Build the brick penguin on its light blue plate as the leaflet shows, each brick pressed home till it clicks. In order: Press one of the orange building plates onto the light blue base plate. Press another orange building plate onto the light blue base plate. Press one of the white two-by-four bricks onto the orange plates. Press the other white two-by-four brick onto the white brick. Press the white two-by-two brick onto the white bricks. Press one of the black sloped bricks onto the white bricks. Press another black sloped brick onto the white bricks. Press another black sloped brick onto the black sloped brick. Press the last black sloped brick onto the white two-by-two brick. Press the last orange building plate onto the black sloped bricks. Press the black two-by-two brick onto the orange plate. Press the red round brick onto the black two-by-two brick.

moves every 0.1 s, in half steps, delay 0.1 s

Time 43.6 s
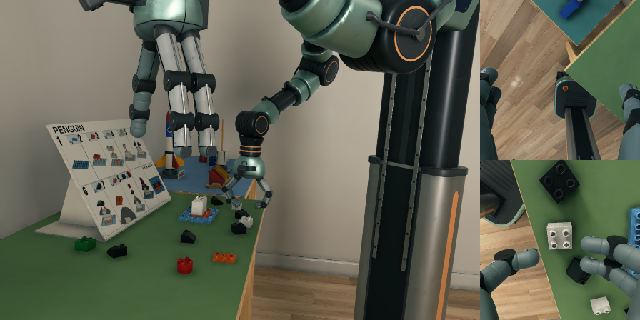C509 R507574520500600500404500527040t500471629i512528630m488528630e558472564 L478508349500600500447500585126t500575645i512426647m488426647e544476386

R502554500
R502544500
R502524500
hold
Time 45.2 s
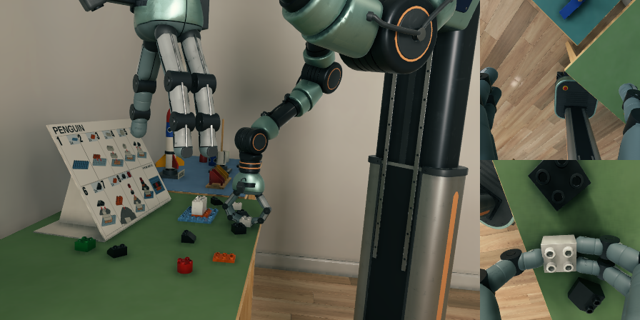C509 R507585521500600500404500527027t500477628i512521630m488521630e559478556 L479508349500600500447500585126t500575645i512426647m488426647e544476386

R495446503500498500500t500513494
R467428517500494500500
R437424532500490500500i500489496
R409438545500488500500
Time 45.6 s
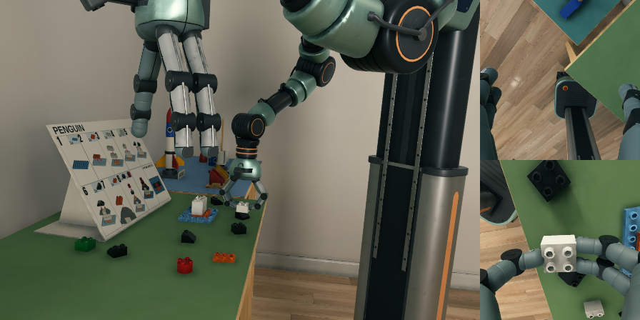C509 R503573523500600500403500524026t500478629i512521629m488520630e555472564 L479508349500600500447500585126t500575645i512426647m488426647e544476386

R396458552500486500500
R389472554500486500500
R398484548500488500500
R428502535500492500500
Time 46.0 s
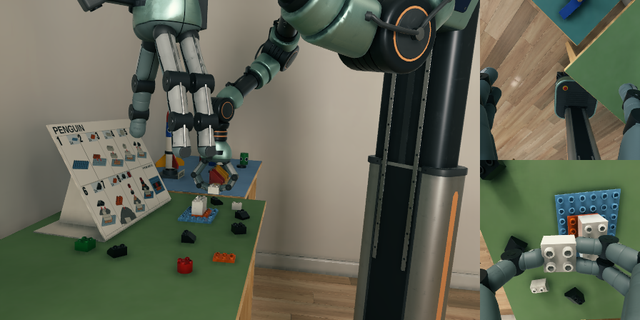C509 R480566533500600500401500515026t500478629i512521630m488520630e529460577 L478508349500600500447500585126t500575645i512426647m488426647e544476386

R462518520
R490518506
hold
hold
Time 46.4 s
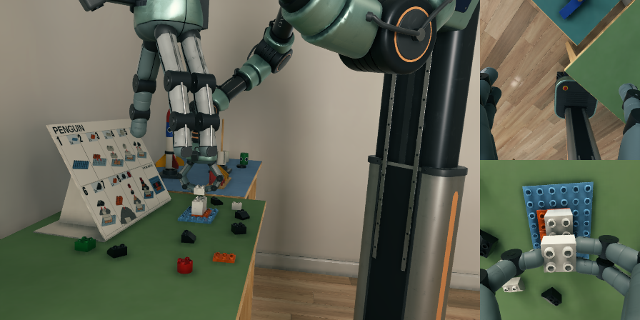C509 R473568537501600499401501512026t500478629i512521630m488520630e524462576 L479508349500600500447500585126t500575645i512426647m488426647e544476386

R502498500
R502500500
R502508500500498500500
R500514498
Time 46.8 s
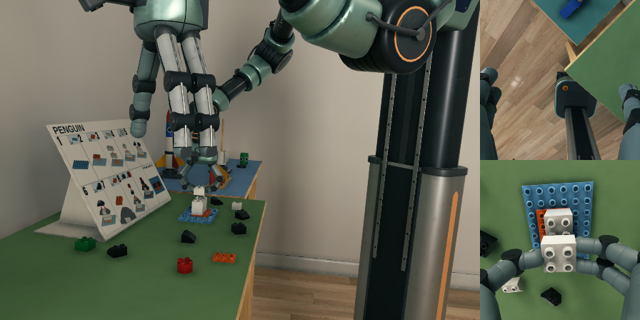C509 R473569537500600500401500512026t500478629i512521630m488520630e524462575 L478508349500600500447500585126t500575645i512426647m488426647e544476386

R502514499
R502508499
R500504500
hold
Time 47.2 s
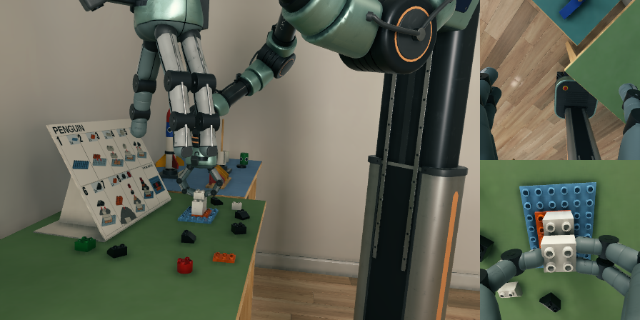C509 R473572537501600500401501512026t500477629i512521630m488520630e526466573 L478508349500600500447500585126t500575645i512426647m488426647e544476386

R502498499
R505498497
R506500499
R505500503
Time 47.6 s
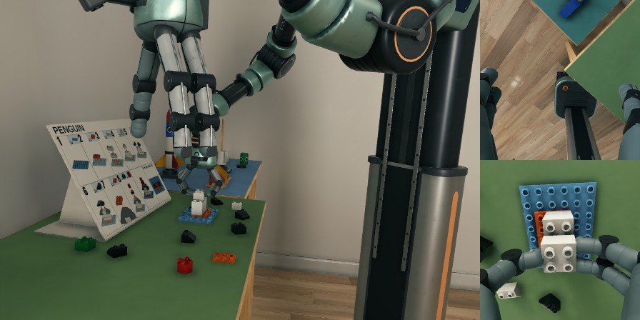C509 R472572537500600500401500511026t500478629i512521630m488520630e526466573 L478508349500600500447500585126t500575645i512426647m488426647e544476386

R503504503
R502510500
R502512500
R502514500
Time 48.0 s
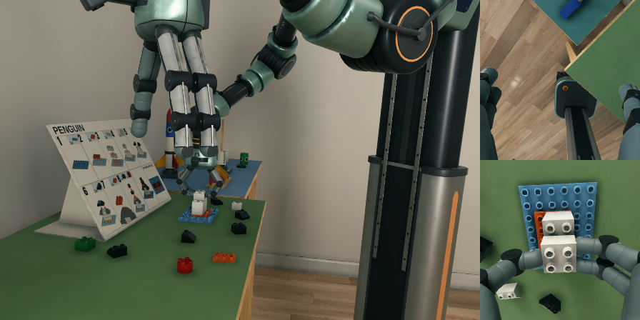C509 R473573537500600500401500511026t500478628i512521629m488520629e526467572 L479508349500600500447500585126t500575645i512426647m488426647e544476386

R502512500
hold
hold
R502504500500500500500t500507497i500494498m500494498
R502498500t500500501i500499500m500499500
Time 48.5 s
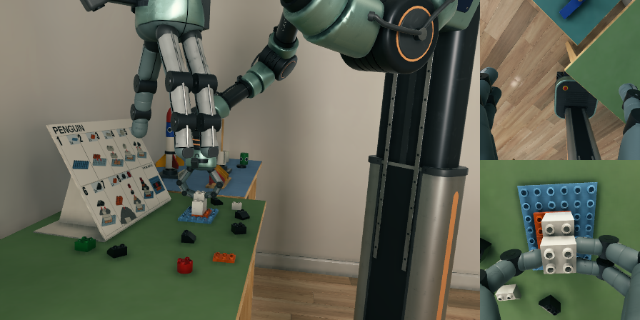C509 R473573537500600500401500511026t500477628i512520629m488520629e526468572 L479508349500600500447500585126t500575645i512426647m488426647e544476386

R502498500t500498500i500501500m500501500
R502494500t500497500i500503500m500503500
R504476501t500497499i500504500m500504500
R504458507500504502500t500497500i500504500m500504500
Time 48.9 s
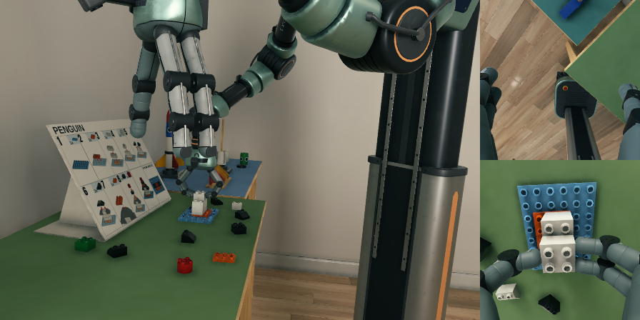C509 R472573537500600500401500511030t500474628i512522629m488522629e526467572 L478508349500600500447500585126t500575645i512426647m488426647e544476386

R513458534502522500500t500498500i500503500m500504500
R524474563500542500500t500498501i500503501m500503501
R529490579500556500500
R528504581500562500500t500499501i500502501m500502501
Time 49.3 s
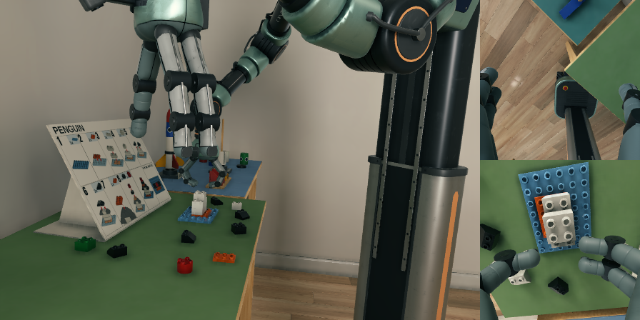C509 R475566544500600500404500527037t500472628i512526629m488526630e519451580 L478508349500600500447500585126t500575645i512426647m488426647e544476386

R528510581500566500500
R528512581500566500500
R527516578500560500500
R525520576500556500500
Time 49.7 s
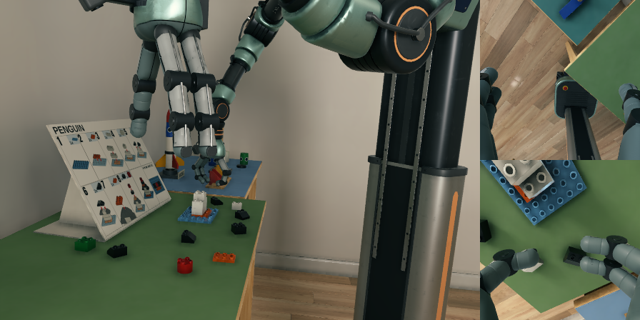C509 R480568561500600500426500567040t500471629i512527630m488528630e514440583 L478508349500600500447500585126t500575645i512426647m488426647e544476386

R522524556500540500500
R513526532500522500500
R507516512502510500500
R503504503
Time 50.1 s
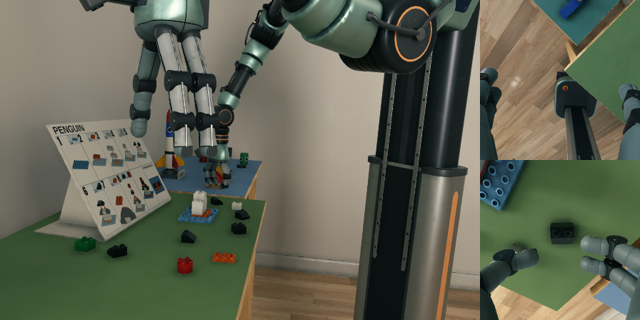C509 R484573573500600499450501586040t500471629i512527630m488528630e520444583 L479508349500600500447500585126t500575645i512426647m488426647e544476386

hold
hold
hold
hold
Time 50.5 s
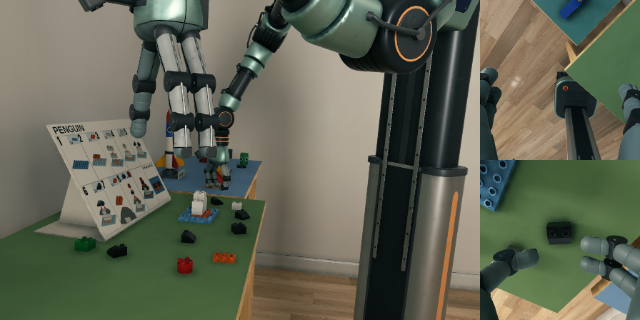C509 R484574574500600500451500587040t500471629i512527630m488528630e521445583 L478508349500600500447500585126t500575645i512426647m488426647e544476385

R504498499
hold
hold
hold
R502524499
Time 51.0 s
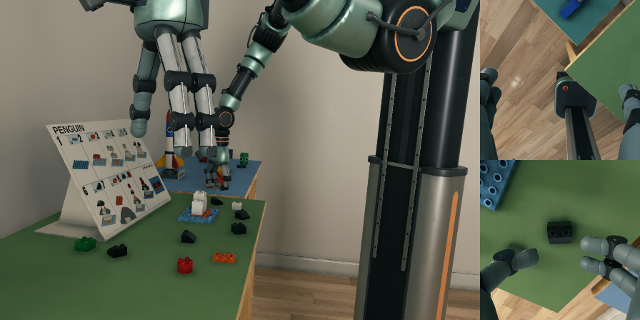C509 R484574574500600500451500587040t500471629i512527630m488528630e521445583 L478508349500600500447500585126t500575645i512426647m488426647e544476385

R500552500
R502558499
R502546499
R502526499
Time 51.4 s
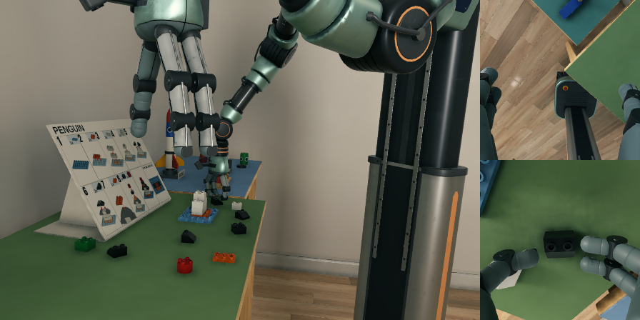C509 R484584574500600500451500587040t500471629i512527630m488528630e528457579 L479508349500600500447500585126t500575645i512426647m488426647e544476386

hold
hold
hold
Rt500506500i500496500m500496500
Ri500495500m500495500
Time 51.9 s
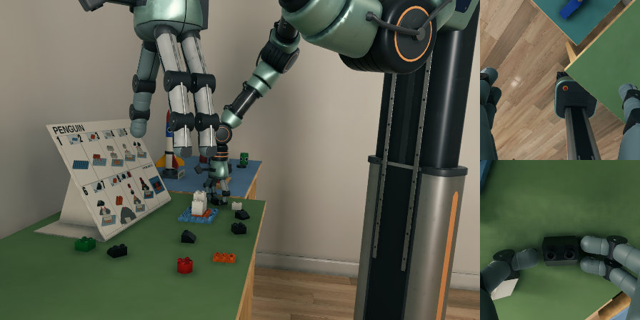C509 R484586574500600500451500587040t500471629i512527630m488528630e529462576 L478508349500600500447500585126t500575645i512426647m488426647e544476385

hold
R502498499t500503500i500495500m500495500
Ri500495500m500495500
Rt500497500i500501500m500498500
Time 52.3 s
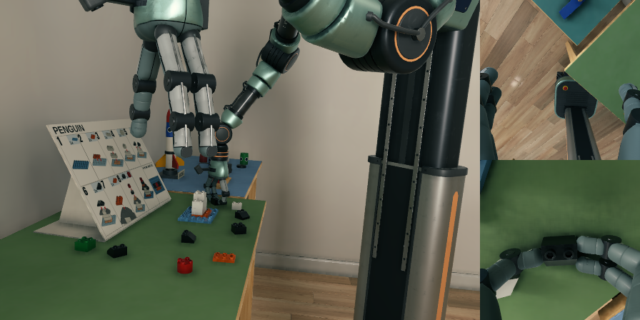C509 R484586574500600500451500587029t500476629i512522630m488523631e529462576 L478508349500600500447500585126t500575645i512426647m488426647e544476386

Rt500502498i500497498m500497498
Rt500509496i500493497m500493497
R502494500t500514493i500489495m500490495
R502474500500498502500t500512494m500491496
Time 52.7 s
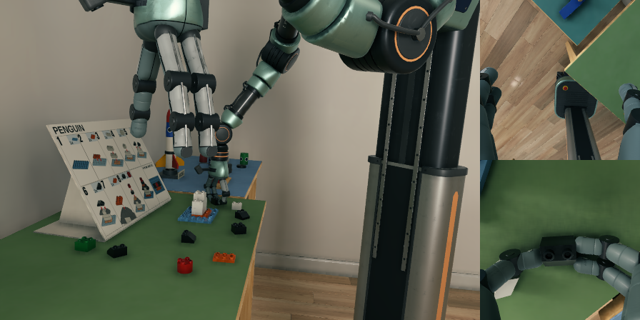C509 R484586574500600500451500587027t500477628i512521630m488521630e529462576 L478508349500600500447500585126t500575645i512426647m488426647e544476386

R500452498500494502500t500513494i500488496m500489496
R495434486500478500500
R490426471500458500500
R485434449500442500500
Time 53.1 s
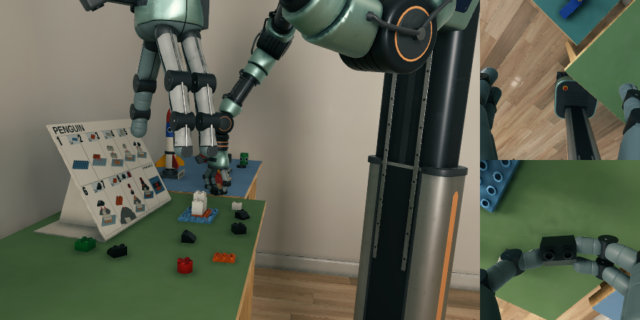C509 R483575572499600500441499581026t500477629i512520630m488520630e525451581 L479508349500600500447500585126t500575645i512426647m488426647e544476386

R480450436500436498500
R477462431500434498500
R476468427498434500500
R476474427498440500500
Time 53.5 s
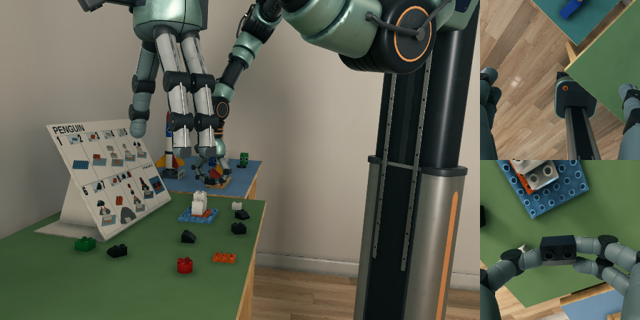C509 R479566559500600501411500545026t500477629i512520630m488520630e512439583 L478508349500600500447500585126t500575645i512426647m488426647e544476385

R476482429500446500500
R483502449500464500500
R492518471500482502500
R499516487
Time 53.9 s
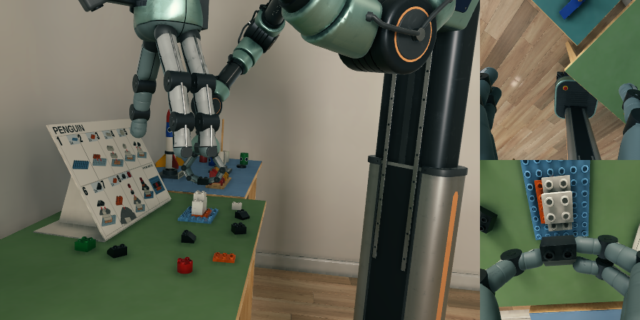C509 R474565546500600500401500514026t500477629i512520630m488520630e514446582 L478508349500600500447500585126t500575645i512426647m488426647e544476386

R500506498500498500500
R502500500
hold
R502500499
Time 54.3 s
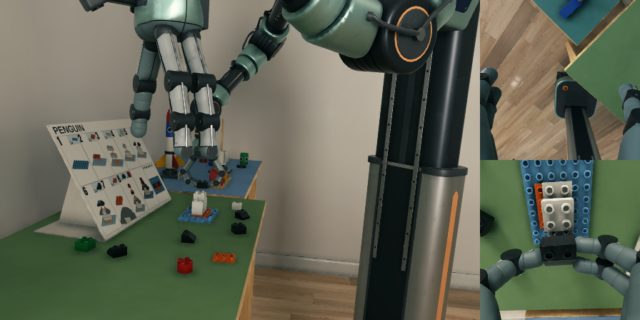C509 R474566545500600500401500512026t500477629i512520630m488520630e518452580 L478508349500600500447500585126t500575645i512426647m488426647e544476386

R502510500
R500522502501502502500
R500524502
R500516498
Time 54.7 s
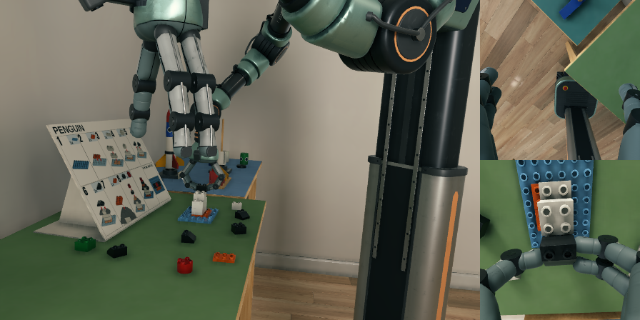C509 R473570545499600500401499513026t500477629i512520630m488520630e521456579 L478508349500600500447500585126t500575645i512426647m488426647e544476386

R503510497
R503506497
R505504497
R505502497
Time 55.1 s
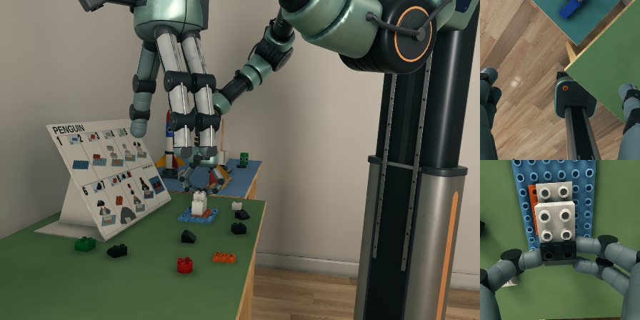C509 R473572545499600501401499513026t500477629i512520630m488520630e524460577 L478508349500600500447500585126t500575645i512426647m488426647e544476386

R504504499504500499500
R502506499506500499500
R502508499506500499500
R502510499506500499500
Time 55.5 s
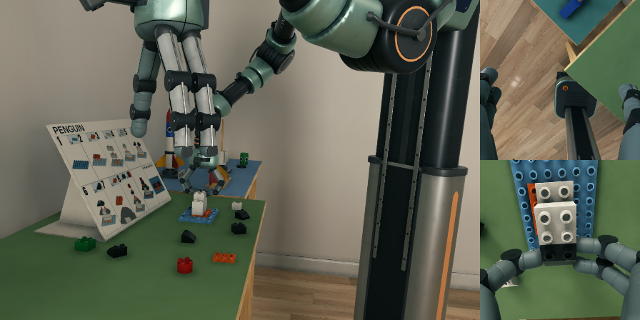C509 R474573545500600503401499513026t500477629i512520630m488520630e525463575 L479508349500600500447500585126t500575645i512426647m488426647e544476386

hold
hold
hold
R504502501494500501500t500507498i500494498m500494498
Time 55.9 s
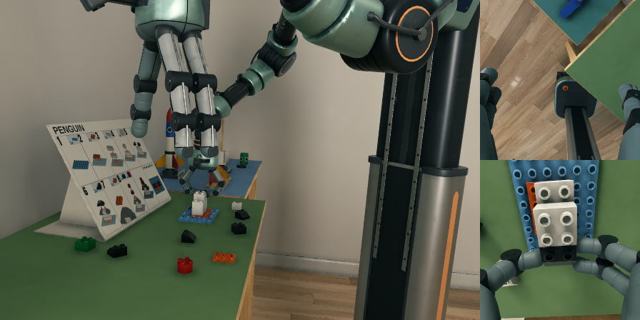C509 R474574545500600506401499513026t500477628i512520630m488520630e526465574 L479508349500600500447500585126t500575645i512426647m488426647e544476386

R504498501488500499500t500501500i500499500m500499500
R503498503492500500500t500498500i500501500m500501500
R501494502t500497500i500502500m500503500
R502472500t500496500i500504500m500504500
